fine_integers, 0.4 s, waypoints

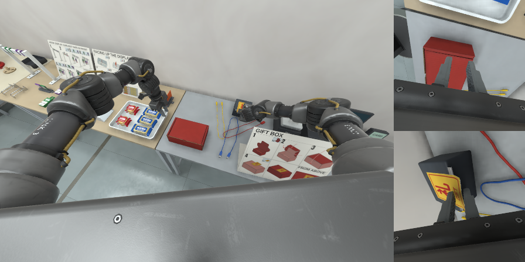R 669 -375 86, 64 -21 -74, -68 30 -67, 17. L 635 137 184, -3 -14 -99, 92 -40 3, 29. Base. Camera 118 -6 796, 52 -5 -86, -9 -100 0
66857,-37511,8639,-14324,21457,-7801,1718,63475,13743,18418,25384,16632,-1539,2852,0,0,0

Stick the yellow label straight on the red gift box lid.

66968,-37552,8964,-14317,21450,-7818,124,63477,13735,18423,25384,16631,-1538,2852,1,0,-1
